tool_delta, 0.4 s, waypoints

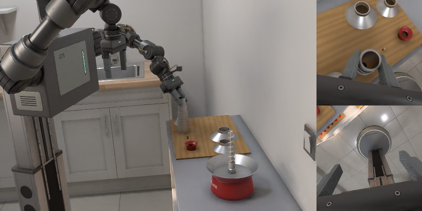R -181 359 1489, 0 100 0, -37 0 -93, 110. L 69 627 1885, 48 77 -43, -67 0 -75, 34. Base. Camera 791, -2 32 95, 100 7 0

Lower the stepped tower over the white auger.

R500500500 L546504452500500500489 B500500500
